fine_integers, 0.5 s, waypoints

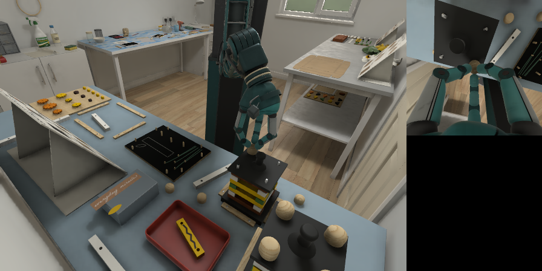R 432 116 164, 11 4 -99, -63 -77 -10, 12, tips 0 -15 152, 13 7 152, -12 7 152. Base. Camera 899 75 501, -80 -17 -58, -23 97 3
43247,11640,16421,-28829,10384,-1345,1244,0,-1479,15236,1273,735,15201,-1218,703,15162,0,0,0

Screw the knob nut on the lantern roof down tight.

43442,11685,16021,-30840,-3417,-1856,1547,0,-1530,15275,1402,810,15219,-1401,809,15235,14,-4,4
